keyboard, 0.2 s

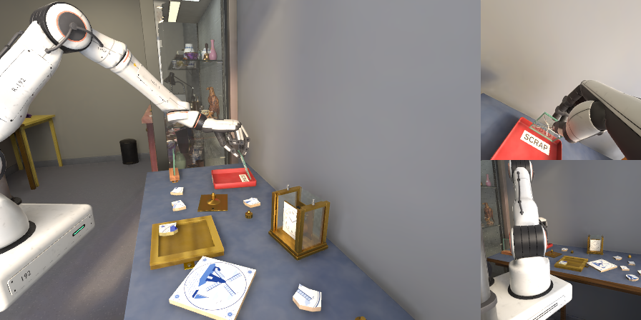R -4 276 997, 44 90 6, 89 -44 15, 0, tips 22 55 176, 33 75 178, 9 75 178, -15 61 79, -31 60 72. Base. Camera 398, 0 30 96, 100 1 0

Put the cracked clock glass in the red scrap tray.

> f8 i1 l2
